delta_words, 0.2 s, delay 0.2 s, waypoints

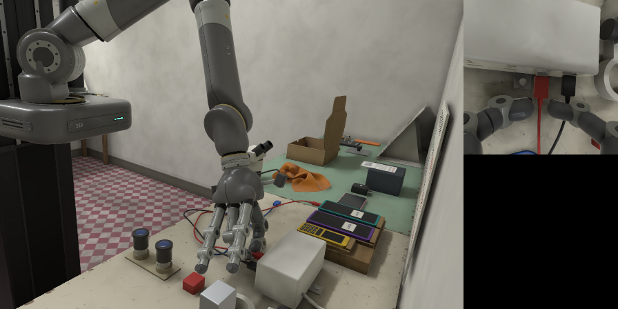R 63 359 529, 22 88 -42, -51 -26 -82, 14, tips 0 -20 158, 30 123 158, 0 18 160, -30 125 156. Camera 1146, 2 28 96, 100 -7 0

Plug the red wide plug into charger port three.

R right 4 near 3 ccw 1 close 11t500505500i500501499m500495500r500499500
